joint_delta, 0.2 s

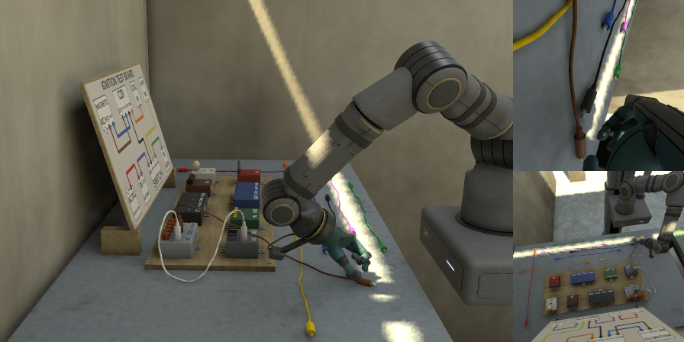R joints -41 56 -35 97 18 91 100, 312 64 22, -60 34 -73, -50 -87 0, 12, tips 14 22 90, 15 57 92, 6 37 62. Torso joints 521. Base. Camera 500 1036 470, 1 -97 -26, -100 -1 1

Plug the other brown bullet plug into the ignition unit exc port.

R516515504497524492509501t500500500i500500500m500500499 B500500500
